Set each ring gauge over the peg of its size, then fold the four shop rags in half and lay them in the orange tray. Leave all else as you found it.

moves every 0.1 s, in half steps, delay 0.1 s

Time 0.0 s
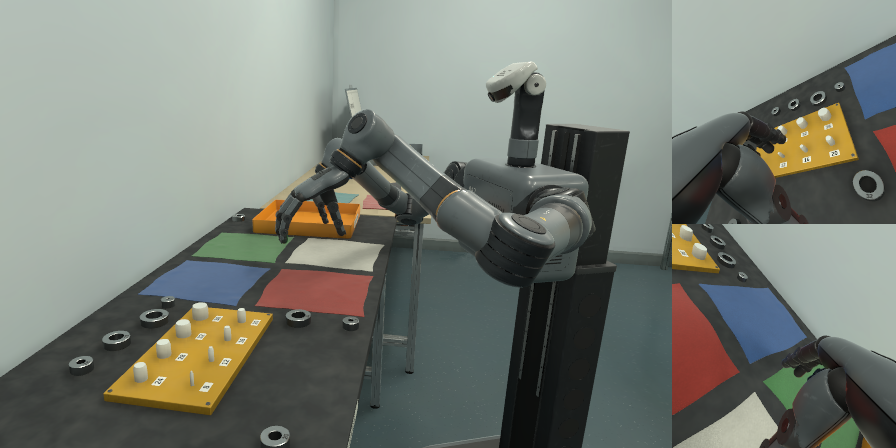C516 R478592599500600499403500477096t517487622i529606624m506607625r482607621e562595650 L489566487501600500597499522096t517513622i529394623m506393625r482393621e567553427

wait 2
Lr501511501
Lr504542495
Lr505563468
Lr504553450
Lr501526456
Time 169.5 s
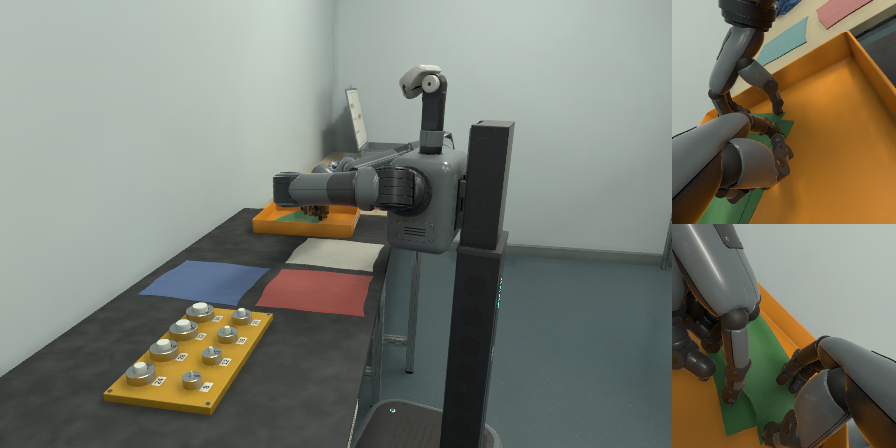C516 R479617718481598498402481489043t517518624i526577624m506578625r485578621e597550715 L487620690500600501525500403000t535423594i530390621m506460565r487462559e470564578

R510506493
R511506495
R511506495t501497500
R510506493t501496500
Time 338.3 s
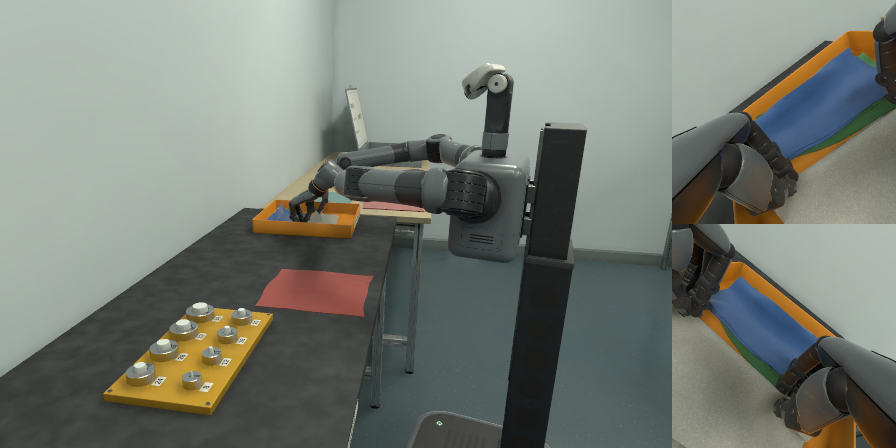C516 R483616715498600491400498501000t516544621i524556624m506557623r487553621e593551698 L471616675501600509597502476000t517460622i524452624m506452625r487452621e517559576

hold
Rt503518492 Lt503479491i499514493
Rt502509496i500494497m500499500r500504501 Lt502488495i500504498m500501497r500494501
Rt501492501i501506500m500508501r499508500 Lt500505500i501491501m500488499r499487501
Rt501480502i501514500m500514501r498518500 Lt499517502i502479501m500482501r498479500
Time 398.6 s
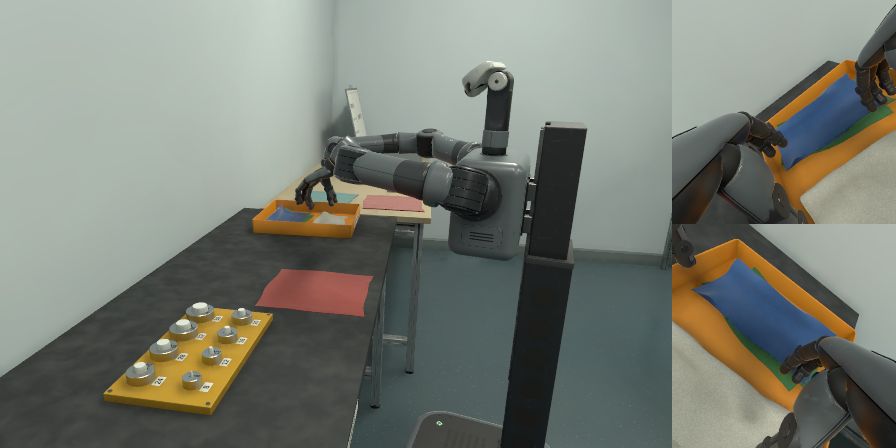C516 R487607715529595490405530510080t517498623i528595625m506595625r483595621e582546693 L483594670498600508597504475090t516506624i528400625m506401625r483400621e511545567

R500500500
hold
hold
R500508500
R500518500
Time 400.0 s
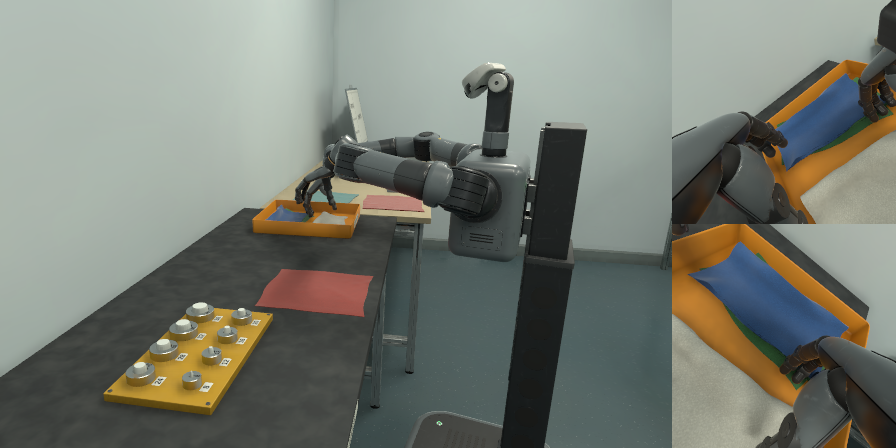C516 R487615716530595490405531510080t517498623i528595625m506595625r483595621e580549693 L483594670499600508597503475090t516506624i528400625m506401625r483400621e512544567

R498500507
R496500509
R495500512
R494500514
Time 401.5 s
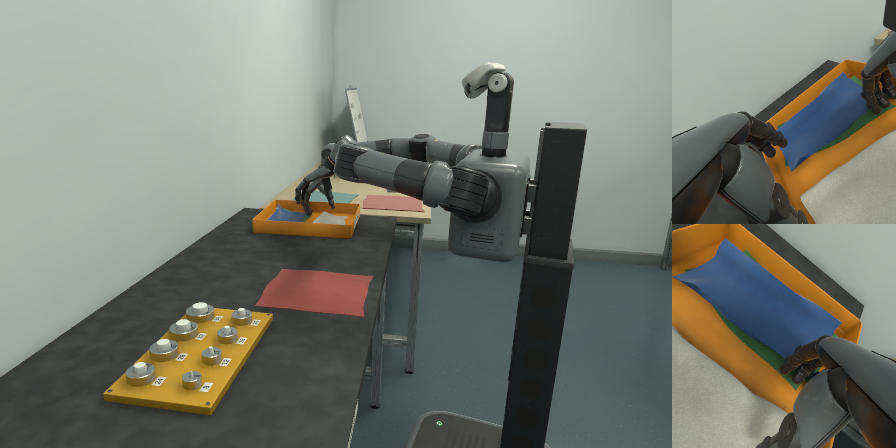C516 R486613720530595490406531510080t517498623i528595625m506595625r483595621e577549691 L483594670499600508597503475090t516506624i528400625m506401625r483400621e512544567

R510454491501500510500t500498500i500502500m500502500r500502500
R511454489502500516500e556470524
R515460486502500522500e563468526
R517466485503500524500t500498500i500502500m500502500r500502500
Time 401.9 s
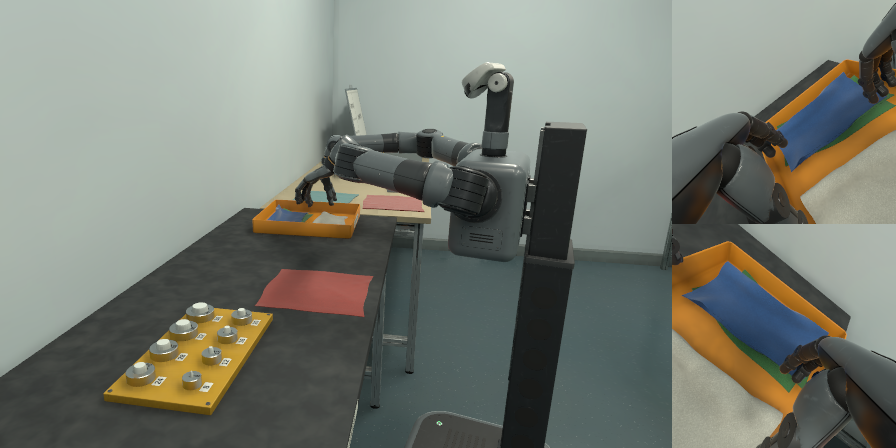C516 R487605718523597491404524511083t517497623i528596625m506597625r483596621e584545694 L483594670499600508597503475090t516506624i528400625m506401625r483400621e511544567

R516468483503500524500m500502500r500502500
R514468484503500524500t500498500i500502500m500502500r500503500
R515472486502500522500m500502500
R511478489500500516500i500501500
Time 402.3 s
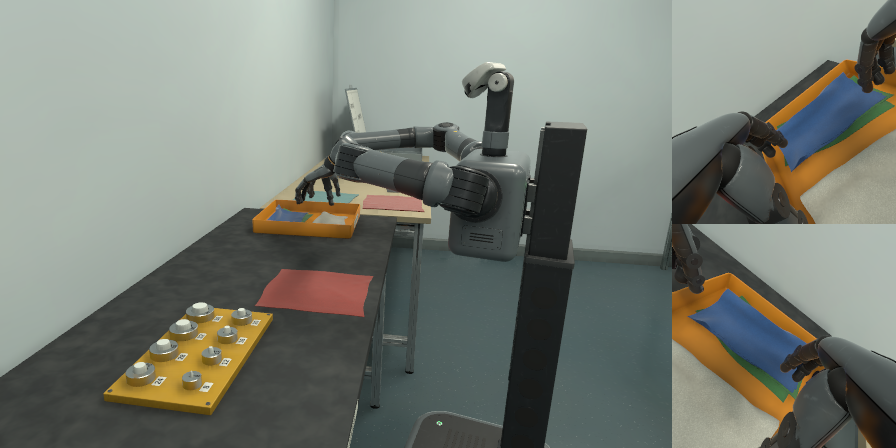C516 R490597715503600494401504511088t517494623i528599625m506599625r483599621e602540699 L483594670499600508597503475090t516506624i528400625m506401625r483400621e511544567

R506484492499500511500
R503492495
hold
hold
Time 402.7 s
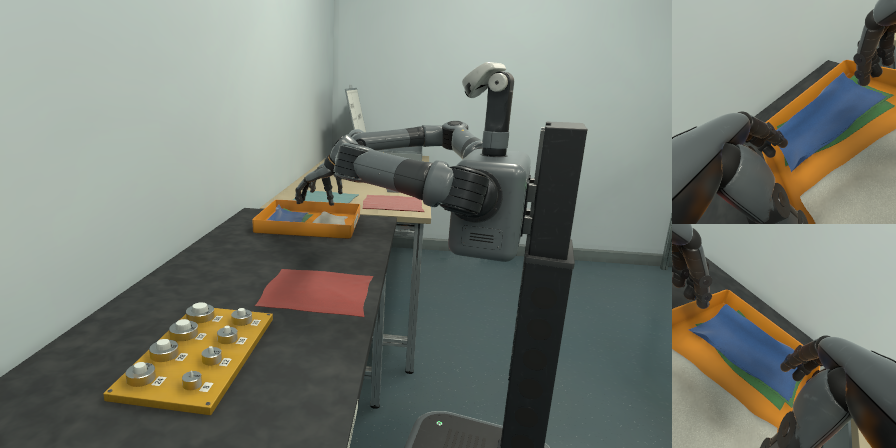C516 R491594713496600493401497511089t517494623i528600624m506600625r483600621e606539699 L483594670499600508597503475090t516506624i528400625m506401625r483400621e511544567

hold
Rt500499500m500499500
Rt500498500i500502500m500486499r501493500
Rt500496500i500504500m500459484r503466493
Rt500495499i500505499m500448462r504446472
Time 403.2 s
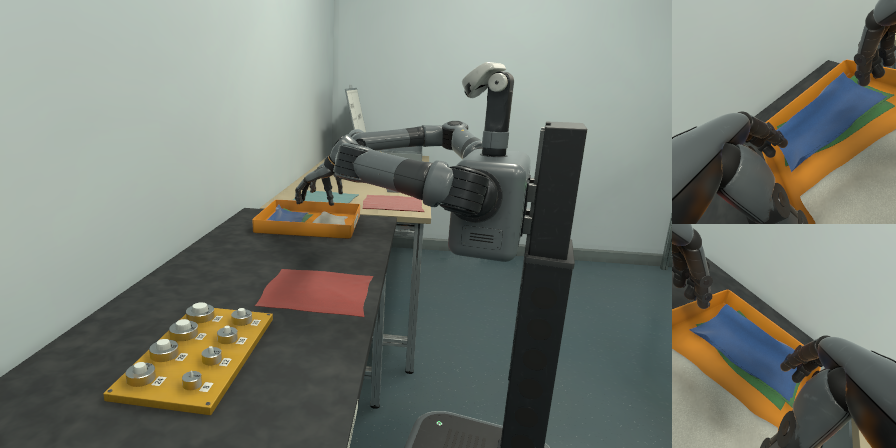C516 R491594713496600493401497511087t517492623i529601624m506592624r483596621e605539699 L483594670499600508597503475090t516506624i528400625m506401625r483400621e511544567

Rt500496499m500462455r504451455
Rm500483466r501474454
hold
Rm500499495
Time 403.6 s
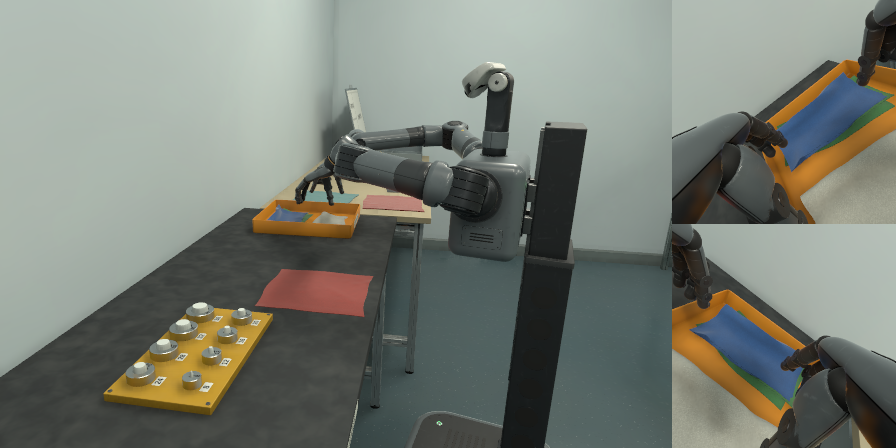C516 R491594713496600493401497511069t516488622i529602625m506544578r487540574e605539699 L483594670499600508597503475090t516506624i528400625m506401625r483400621e511544567

Rr500500496
R498500501t500502501i500500501m500500499 L499500496t500498500r500501500
R493502504504504501500t501506502i500496501m500500498r500500498 L500500492500502500500t501494502i500503501m500501500
R488504508506510500500t500504501i500499500m500500499r500499500 L499500488500504500500t500499500i500501500m500500499
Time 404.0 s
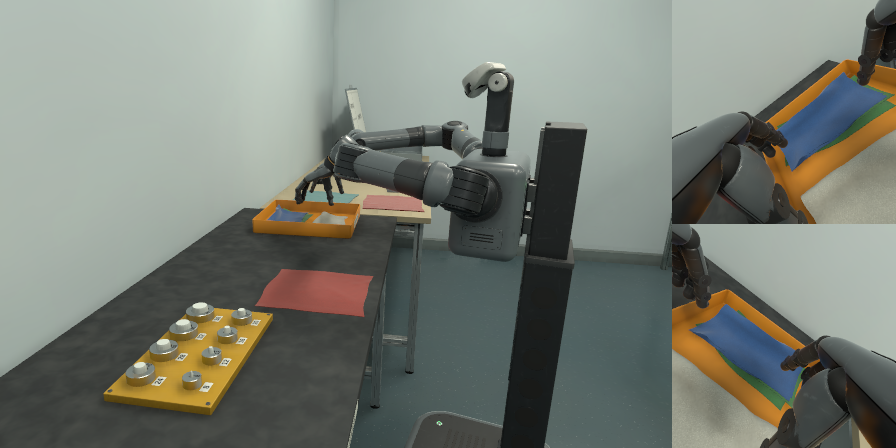C516 R490594714496600494401497512066t517489623i528600625m506544575r487540566e605539699 L483594669499600508597503475087t517504624i528401625m506401625r483400621e511544567

R482504511508514498500t500505502i500495501r500500499 L498498484500504500500t500495501i500503501m500501500r500501500
R479506514508516498500t500510502i499489501m500500498r500500498 L495498481500504500500t500503499i500499499m500499499r500502500
R479506514510516499500t500502500i500499500m500500501r500501500 L496500478500506500500t500496501i500502500m500502500
R481506514510516499500t500508502i500496501m500500499r500501500 L496500478500506500500t500505499i500499499r500502500
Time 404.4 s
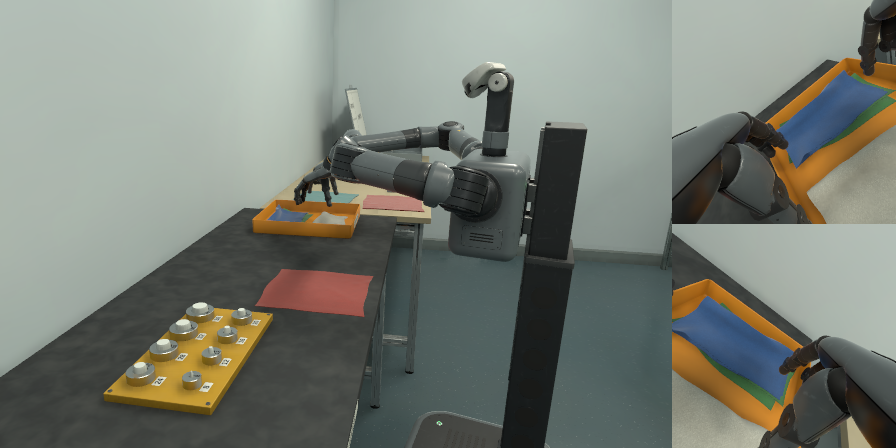C516 R487595716497600500402497522055t517496624i528592626m506544573r487540565e602540699 L483594666499600508596503472085t517503625i528402625m506401624r483402621e509544563

R481506514508516500500t500495499i500504499m500500502r500500502 L497500480500506500500t500501500m500501501
R478506512508516500500t500501499i500500499 L497500482500506500500t500496500i500503500m500502500r500502500
R479504514510516499500t500502498 L497500480500504500500t500501499i500502500m500501500r500501500
R481506514510516497500t500507499i500499499 L497500480500504500500t500499499i500502500m500502500r500502500
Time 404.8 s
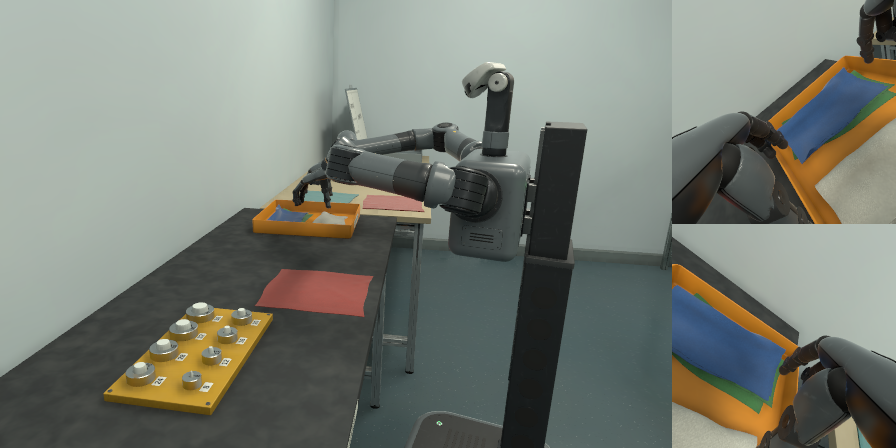C516 R482597720498600507406496534054t517499624i528594625m506544575r487540567e596541698 L482594661499600508594504467080t517501625i528404625m506404625r483404621e506544557

R481506514510516497500t500502499i500497499 L497498480500506500500t500502500i500501500
R478504512508514500500t500504500i500496500 L497500480500506500500t500492501i500505500m500504500
R479506514508514500500t500505500i500495500 L497500480500506500500t501500500i500499500m500500499
R481508514510516499500i500494500 L497500480t500493500i500503500m500501500r500502500
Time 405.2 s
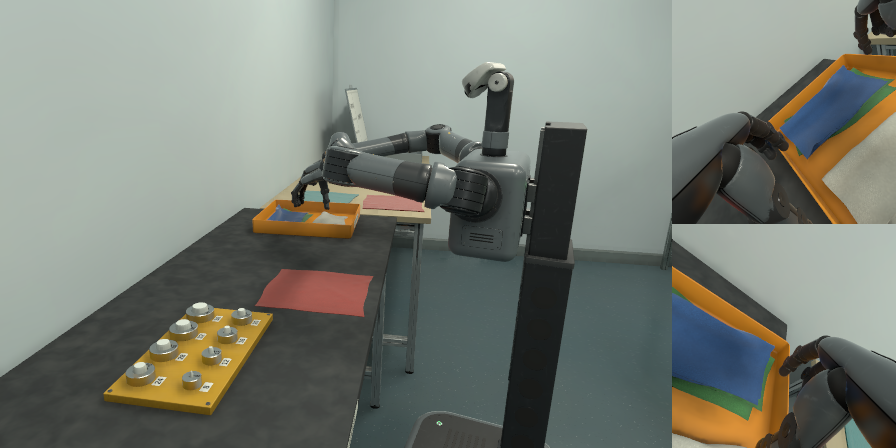C516 R478598723501599513410495543048t517503624i528591625m506544575r487540567e591542696 L481594657499600508593504464077t517499625i528407625m506406625r483405621e504544553

R481508514510516499500t500505500e470500488 L497500480500504500500t500505499i500499500
R482508511510516499500t500504500i500495500 L497500480500506500500t500500499i500502500m500502500r500502500
R484510509510516499500t500504500i500494500 L497500480499506498500t500499500i500501500m500503500
R488512508510516497500 L495502468498508501500t500501499m500502500r500503500
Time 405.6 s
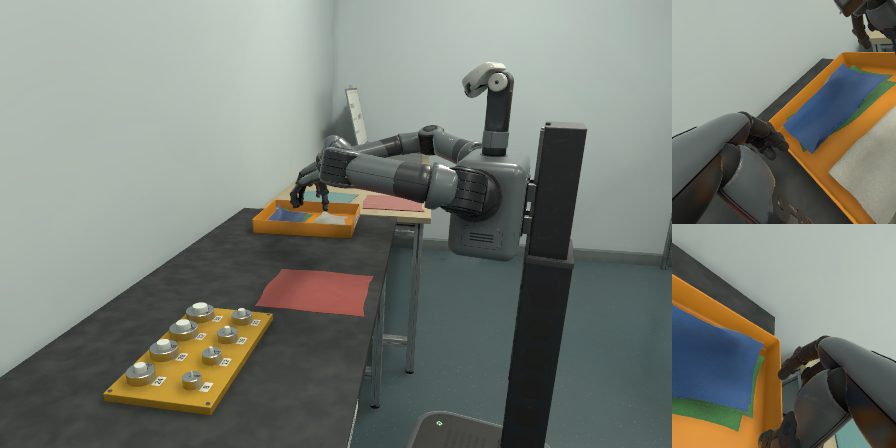C516 R474600726504598520416492554039t517509624i527585625m506544575r487540567e584543694 L480594653499600508592504460077t517500624i528407625m506407624r483407621e503544547

R491514507508514498500t500503500i500495500 L492504448498516501500t500497499i500502499m500502500
R492514502508514498500i500495500 L489504430500522500500t500495500i500503500m500502500r500505500e489494416
R494516500509514495500t500502500i500495500 L486504421502522499500t500499500i500501500m500502500r500503500
R496518499509514495500t500507500i500495500 L488506418500522500500t500496500i500505500m500505500r500505500
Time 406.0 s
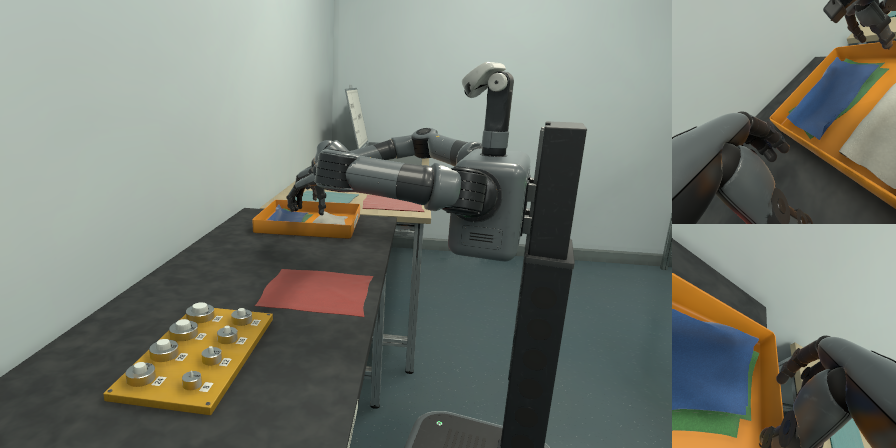C516 R472603728508597525422491562033t517512624i526578625m506544575r487540567e579545691 L478595641500600508586504449070t517496624i528410625m506409624r484411621e500543535

R498520501509514495500t500503500i500496500 L488506420500524500500t500498500i500502500m500501500
R498520501509516495500t500504500i500495500 L489506422500524500500t500490500i500505500m500502500r500504500
R498520499509514495500t500503500 L487506423500524500500t500499500i500502500m500502500e519494412
R499520498510514497500t500504500i500496500 L487506425500522500500t500496500i500505500m500505500r500504500e524488421
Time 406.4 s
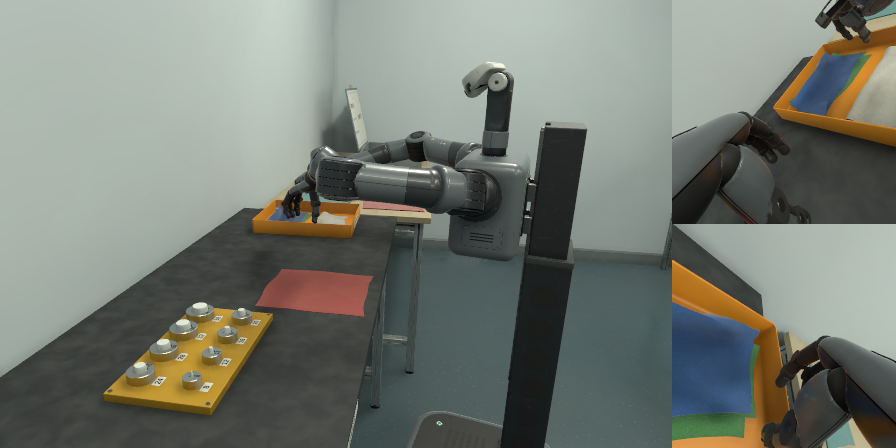C516 R472607728515594530429489570025t517516624i526573625m506544575r487540567e573548688 L476596624501600509576505435062t517491624i527414625m506412624r484415621e502544514

R500520500508512498500t500504500i500497500 L488506428500522500500t500497500i500505500m500505500
R500518500507510496500t500504500i500497500 L492506440500518500500i500505500m500505500r500504500
R500512500505508496500t500504500 L494504456500514500500t500501500i500501500m500501500
R500506500504506499500t500501500 L494502472t500493500i500504500m500502500
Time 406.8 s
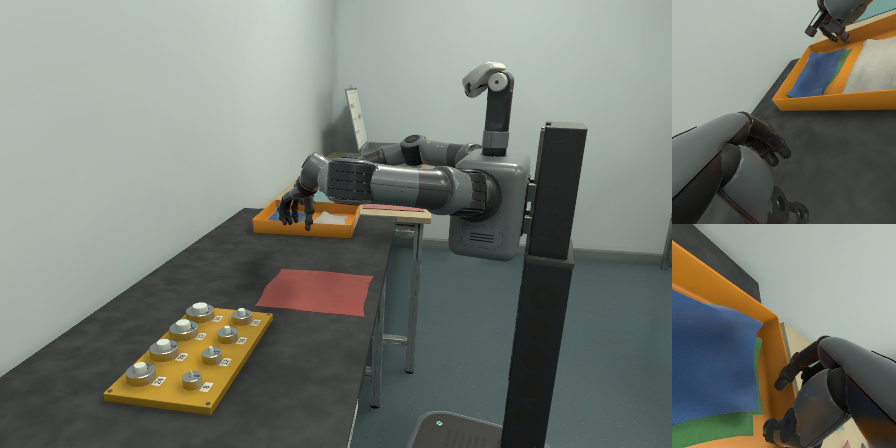C516 R472611728520592534435487575019t517521624i526569625m506544575r487540567e569551685 L474598610502600509565506424053t517488624i527419625m506418625r484419621e507542499

R500502500t500508499i499493499m500500498r500500498 Lt500499500i500501500m500502500
Rt499502500i500500501m500499500r500500499 Lt500496500i500503500
Rt500505499i500497499m500500499 Lt500501500i500499500
Rt499499500i500503500m500500501r500500501
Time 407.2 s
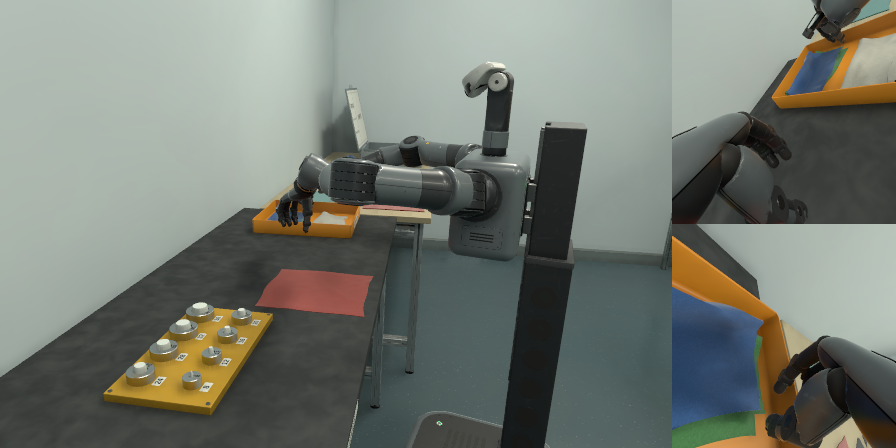C516 R472612728520592534437486576012t517526623i525566625m506544574r487540566e567552684 L473598607502600509563505423049t517485624i526421625m506419625r484420621e508542496

R502504499501500502500t500498500i500503500 L502500499500502500500
R504512499503500503500
R506520498505500505500t500497500i500503500
R506522498505500505500i500502500 L500500500
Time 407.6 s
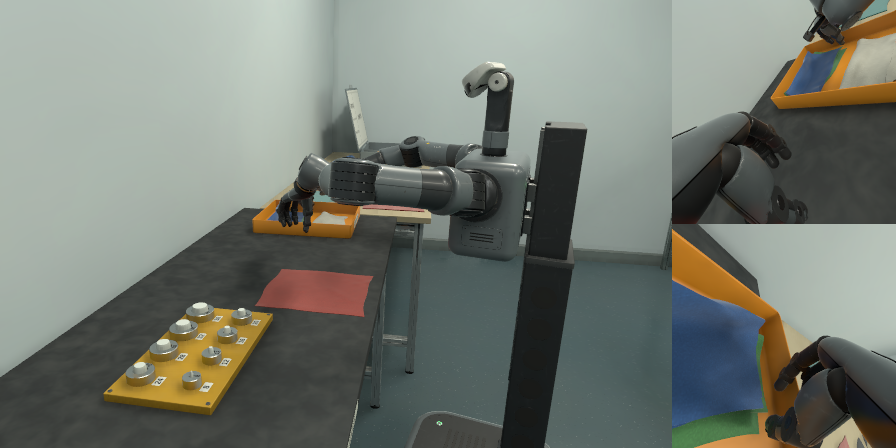C516 R472614728518591536437483576016t517524623i526569625m506544575r487540567e569553685 L473598607502600509563505422050t517486624i527420625m506419625r484420621e508542496

R504522499
R502520499
R500516500
R500508500
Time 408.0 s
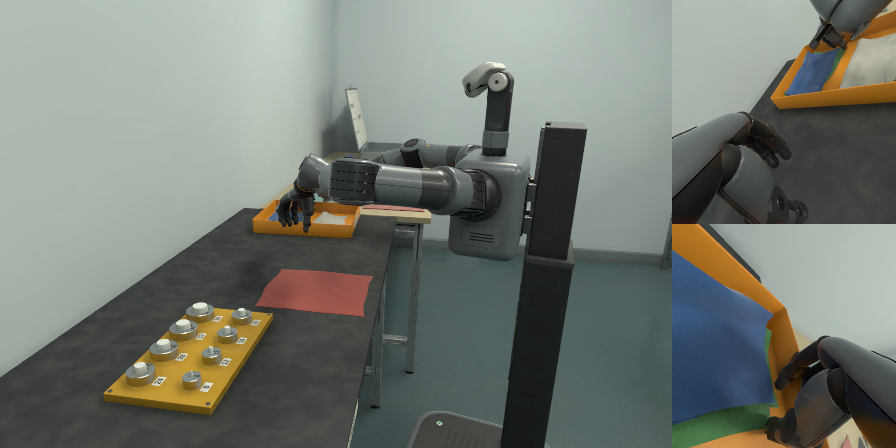C516 R473618727517591537437481575018t516523623i526570625m506544575r487540567e569554685 L473598607502600509563505422050t517486624i527420625m506419625r484420621e508542496

hold
Rt501499501
hold
R502506501502500499500t501501500i500499500
R504506499502500501500t501507499i499493499m500500499r500500499
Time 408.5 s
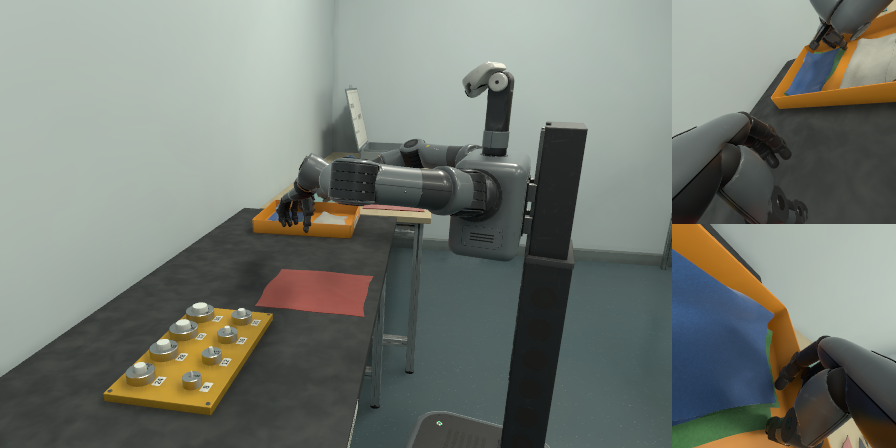C516 R473618727517591538437481575017t516523623i526570625m506544575r487540567e569555685 L473598607502600509563505422050t517486624i527420625m506419625r484420621e508542496

R504506499t502513497i499487497m500500497r500500497
R504506499502500501500t503521494i498480493
R503504497502500501500m500500497r500500497
R503502495503500503500t502514496i499488496m500500497r500500497
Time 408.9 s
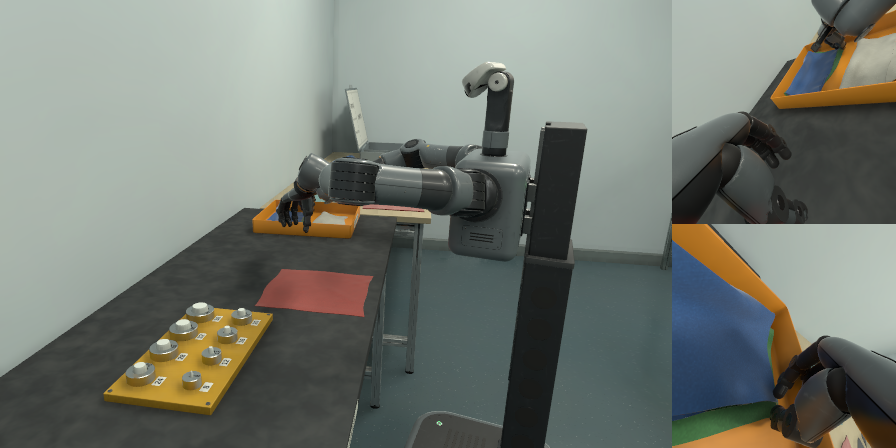C516 R473619727516591539437479575000t517539619i524554620m506544572r487540564e570555686 L473598607502600509563505422050t517486624i527420625m506419625r484420621e508542496

R503500495m500500497r500500497
R505502496502500501500t502512496i499488496m500500497r500500497
R503502497502500501500t502513496i499488495m500500497r500500497
R503500497502500501500t501510497i499491496m500500497
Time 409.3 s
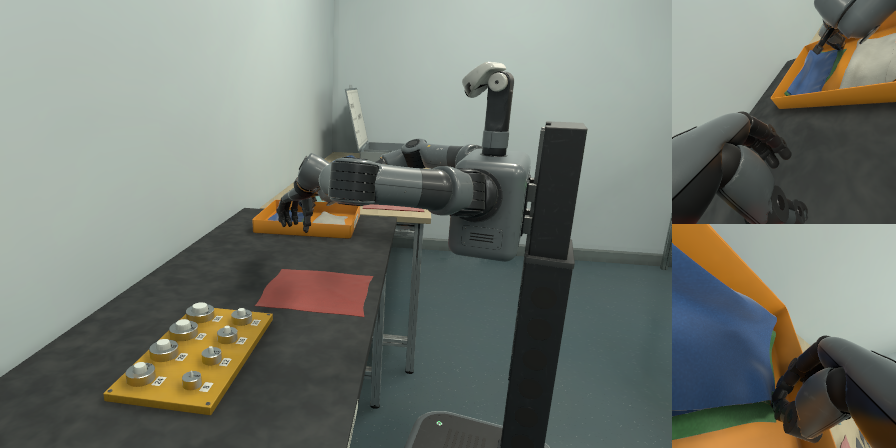C516 R474619726515590541438477575000t517543619i524550620m506544569r487540560e571555687 L473598607502600509563505422050t517486624i527420625m506419625r484420621e508542496

Rt500489505i501511505m500500506r500500507
Rt501488504i501513505r500499506
Ri501514505m500500507r500500506
Ri501508502
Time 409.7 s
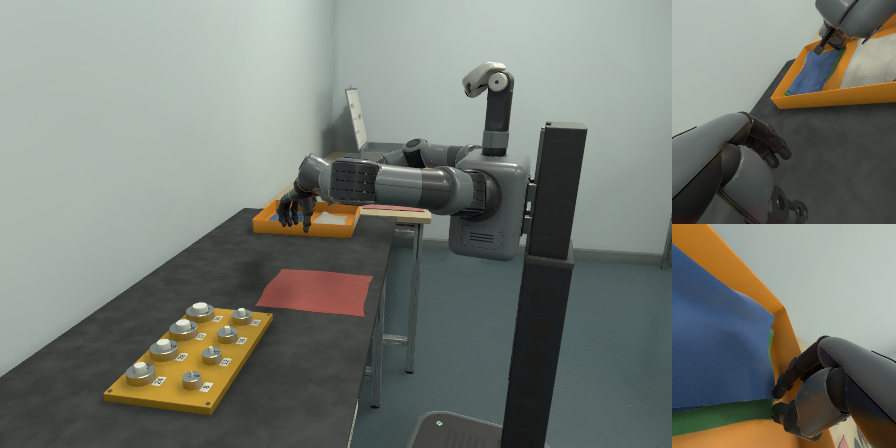C516 R474618726514590542438476574000t516536623i525563626m506544574r487540565e571555687 L473598607502600509563505422050t517486624i527420625m506419625r484420621e508542496

Rt501494502i500499500r500501502
Rt501493502i500496499
hold
R500500500t501493501
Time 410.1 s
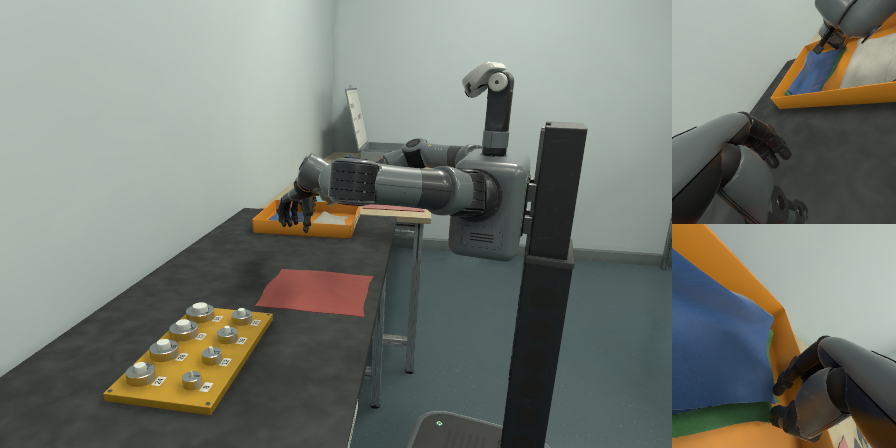C516 R474618726514590542438476574001t517535623i525562625m506544575r487541567e571555687 L473598607502600509563505422050t517486624i527420625m506419625r484420621e508542496

Rt501493501
Rt500494501
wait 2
R502504499500496500500
R502506501500490500500
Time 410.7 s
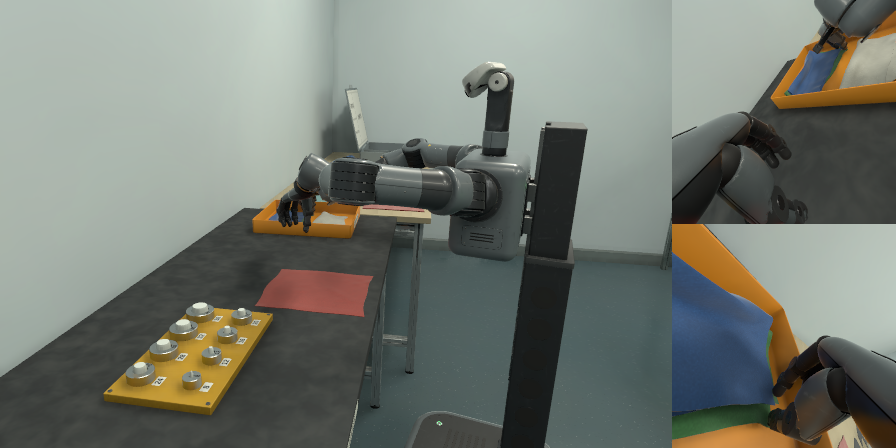C516 R474618726514590541437476574005t517531624i525561625m506544575r487541567e571554687 L473598607502600509563505422050t517486624i527420625m506419625r484420621e508542496

R503506503500484500500
R503508503500480500500
R504508505500478500500t500498501
R506510507500478500500
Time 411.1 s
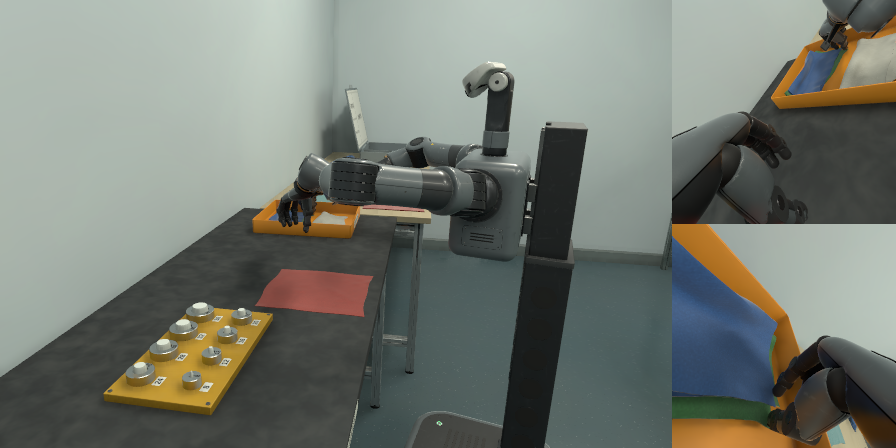C516 R474618726509590543429475566006t517530624i525561625m506544575r487541567e575554690 L473598607502600509563505422050t517486624i527420625m506419625r484420621e509542495

R506510507500478500500
R504510507500478500500t501498500
R504510507500478500500t500498500
R504510507499478498500
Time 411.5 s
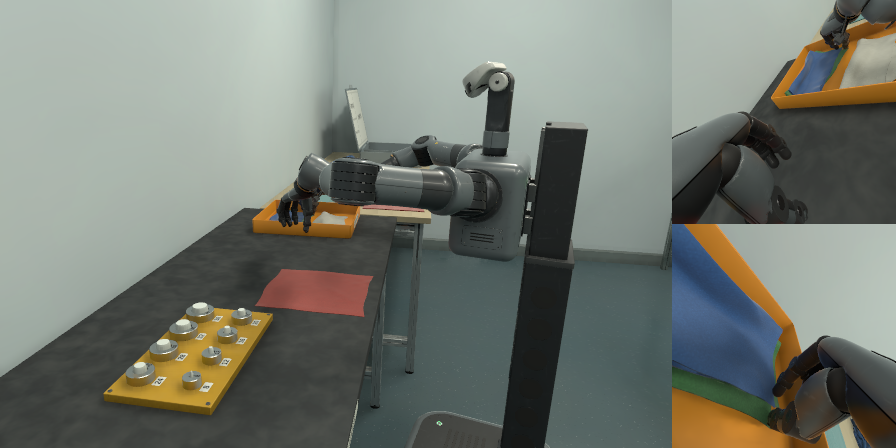C516 R474618726501590544419475553005t517531624i525561625m506544575r487541567e580552693 L473598607502600509563505422050t517486624i527420625m506419625r484420621e509542495

R504510505499478498500
R504508507500478500500
R504508507500478500500t500498501
R503508510500480500500e519494507
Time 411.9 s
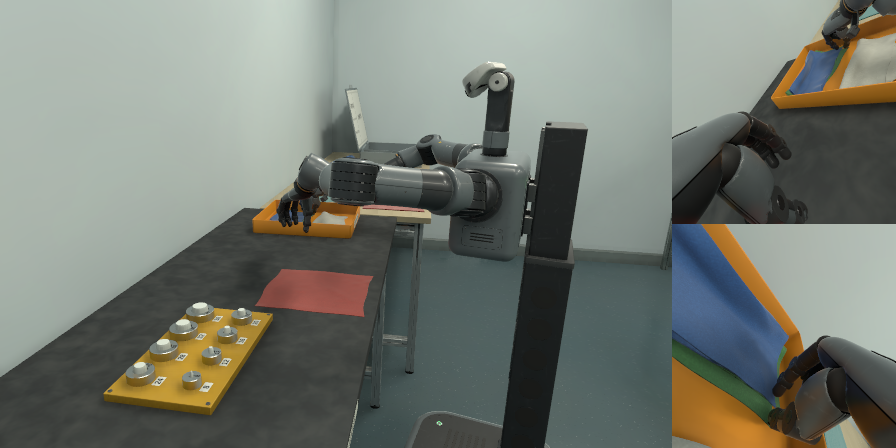C516 R475618727495590544411476539004t517532623i525561625m506544575r487541567e585552695 L473598607502600509563505422050t517486624i527420625m506419625r484420621e508542496

R502508508500480500500e512494505
R502508508500482500500
R502508506498484501500
R502508506498490501500t500498500
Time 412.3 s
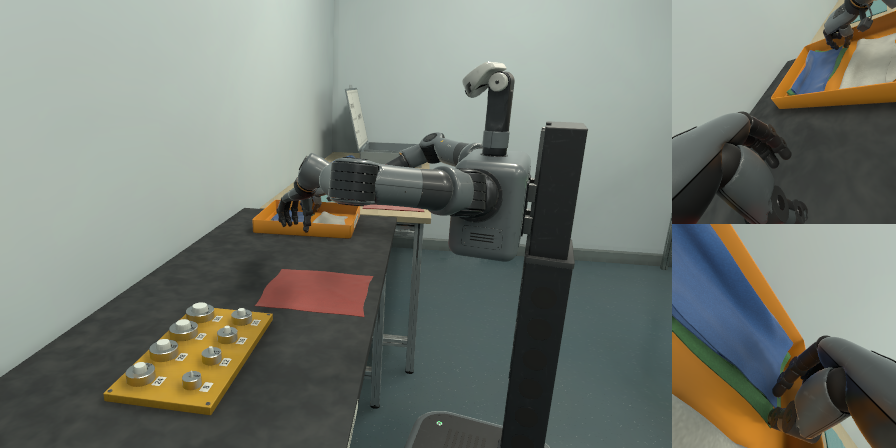C516 R475618727489590543407476527004t517532624i525561625m506544575r487541567e588550696 L473598607502600509563505422050t517486624i527420625m506419625r484420621e508542496

R502508506500496500500
hold
Rt500497500
hold
R501506504t500496501
R501492502
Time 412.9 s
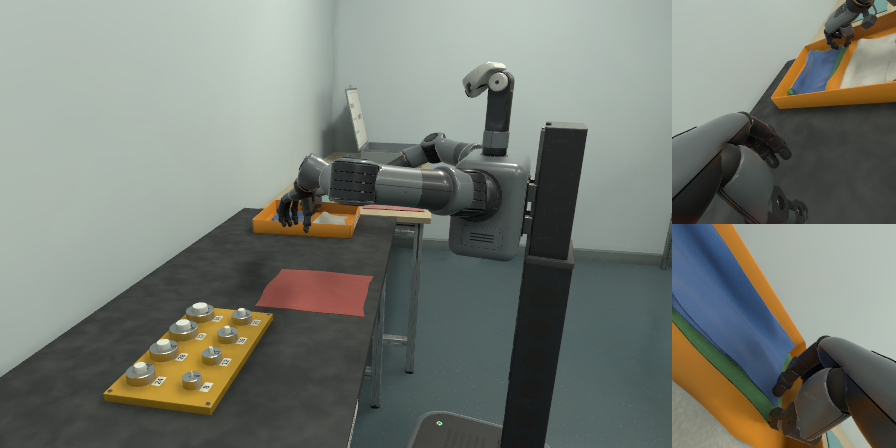C516 R475618728487590542406476524003t517532623i525561625m506544575r487541567e589550697 L473598607502600509563505422050t517486624i527420625m506419625r484420621e508542496

R501476502t500494501i500502500
R501456498496498499500t500497500
R504446491491498498500t500500499
R504446484484498496500t500499500i500503500
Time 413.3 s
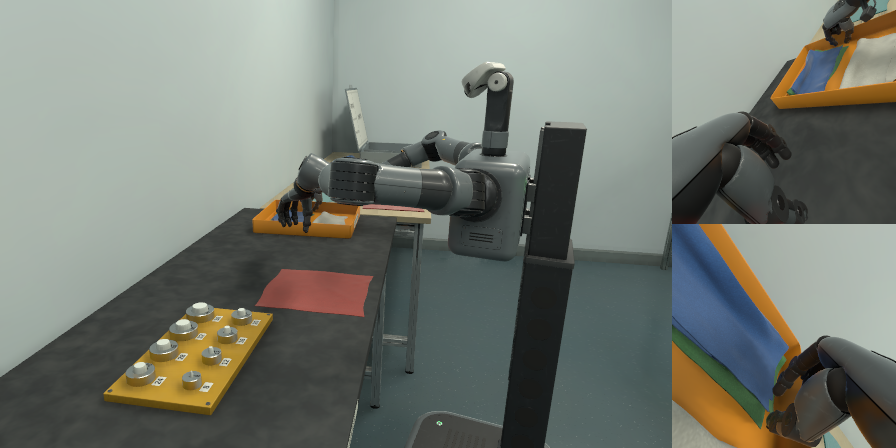C516 R475612728488591540406477524009t517528624i525563625m506544575r487541567e591545697 L473598607502600509563505422050t517486624i527420625m506419625r484420621e508542496

R504452478478498494500t500499500
R506458478476496494500t500496500i500505500e507458494
R507458473474496495500t500499500i500502500
R508456475473498493500t500495500i500505500
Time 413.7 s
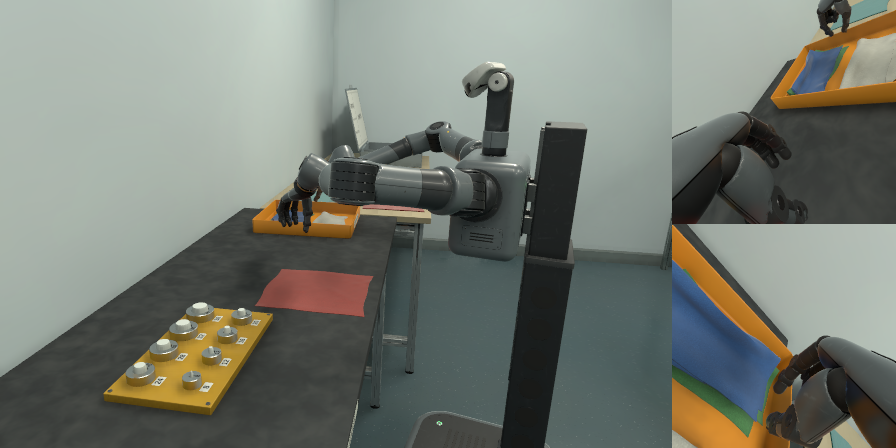C516 R476603723490596527405483525011t517527624i525566625m506544575r487541567e592539696 L473598607502600509563505422050t517486624i527420625m506419625r484420621e508542496

R508458475473498493500t500499500i500502500
R506460476474496495500t500494500i500506500
R507466479478496494500t500499500i500501500
R503472482482498495500t500495500i500504500
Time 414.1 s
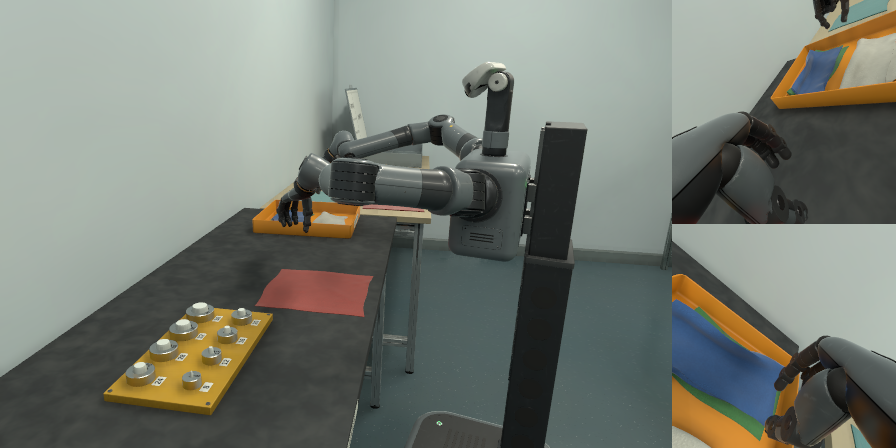C516 R478593717494600506403493525018t517522624i526571625m506544575r487541567e593533695 L473598607502600509563505422050t517486624i527420625m506419625r484420621e508542496

R503480487487500497500
hold
hold
hold
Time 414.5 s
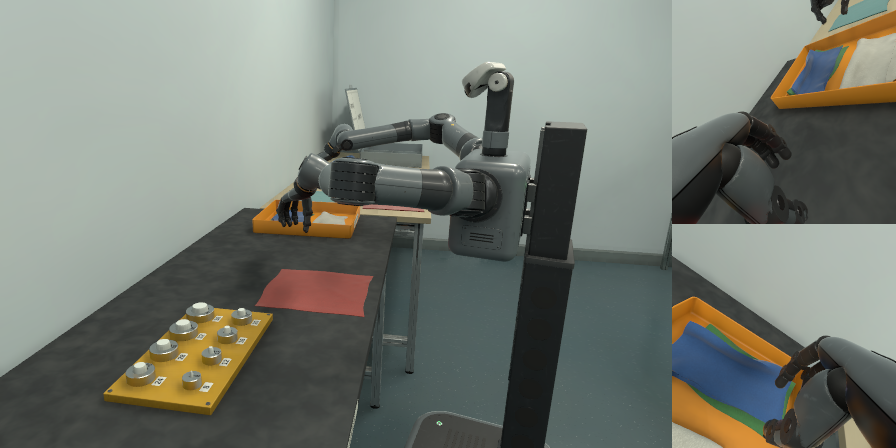C516 R478590714495600498403496525023t517519624i526574625m506544575r487541567e593533695 L473598607502600509563505422050t517486624i527420625m506419625r484420621e508542496

R500500500i500501500
Rt500496501i500505501m500500505r500499501
Rt500487501i501515501m500503520r500499513
Rt500477500i502525499m500524541r500509537
Rt501475498i502525497m500555543r497545552
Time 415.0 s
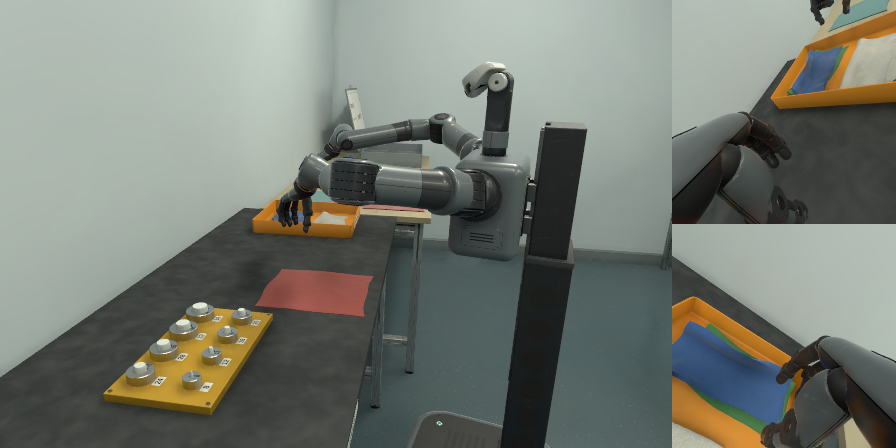C516 R478590714495600498403496525036t517511625i527583627m506544587r487539575e593533695 L473598607502600509563505422050t517486624i527420625m506419625r484420621e508542496

Rt500480497i502516498m500553529r495561541
Ri501507499m500539510r496552518
Rt500495499i500503499m500519500r497530500
Rr499513497
